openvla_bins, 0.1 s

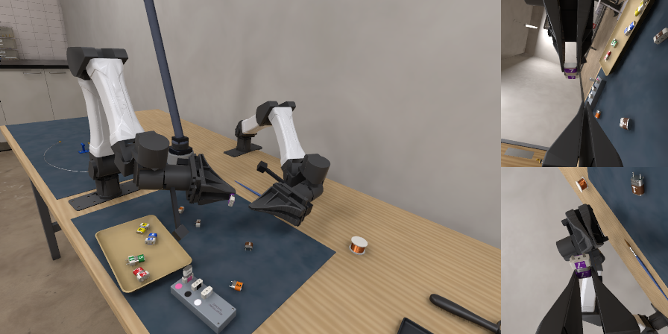R -48 62 622, 91 6 40, -32 70 64, 18. L 7 92 644, -71 31 -64, -16 81 56, 2. Camera 439, 8 -91 -41

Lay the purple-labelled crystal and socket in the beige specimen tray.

125 126 125 129 129 133 27 127 126 131 128 132 124 8
